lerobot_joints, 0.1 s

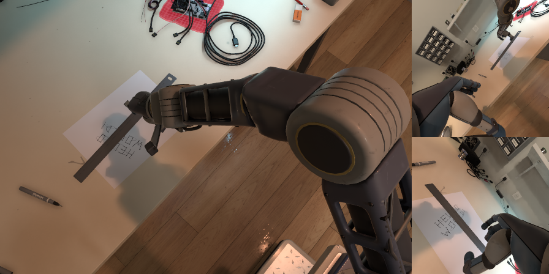R joints 18 43 20 99 114 -6 -130, 803 -144 109, 0 0 -100, 99 11 0, 37, tips 13 5 94, 13 73 95, 6 37 62, -8 34 55. L joints 2 -16 3 146 0 13 1, 510 115 268, 0 0 -100, -100 0 0, 81, tips 13 10 103, 18 -89 104, 3 -89 105, -11 -90 102. Torso joints 478. Camera 484 1 855, 23 -26 -94, -74 -67 0
{"right_j1.pos": 17.9, "right_j2.pos": 43.4, "right_j3.pos": 19.8, "right_j4.pos": 99.2, "right_j5.pos": 114.2, "right_j6.pos": -5.6, "right_j7.pos": -129.7, "right_grip.pos": 46, "right_thumb_x.pos": 13.1, "right_thumb_y.pos": 5.4, "right_thumb_z.pos": 94.2, "right_index_x.pos": 12.6, "right_index_y.pos": 73.0, "right_index_z.pos": 95.3, "right_middle_x.pos": 5.6, "right_middle_y.pos": 36.9, "right_middle_z.pos": 61.8, "right_ring_x.pos": -8.4, "right_ring_y.pos": 33.8, "right_ring_z.pos": 55.2, "left_j1.pos": 2.1, "left_j2.pos": -16.2, "left_j3.pos": 3.4, "left_j4.pos": 146.4, "left_j5.pos": 0.4, "left_j6.pos": 12.8, "left_j7.pos": 1.1, "left_grip.pos": 100, "left_thumb_x.pos": 12.6, "left_thumb_y.pos": 10.3, "left_thumb_z.pos": 103.3, "left_index_x.pos": 17.8, "left_index_y.pos": -89.0, "left_index_z.pos": 104.3, "left_middle_x.pos": 3.4, "left_middle_y.pos": -89.5, "left_middle_z.pos": 105.3, "left_ring_x.pos": -10.6, "left_ring_y.pos": -90.1, "left_ring_z.pos": 102.1, "t1.pos": 478.3}

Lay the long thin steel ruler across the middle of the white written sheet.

{"done": true}
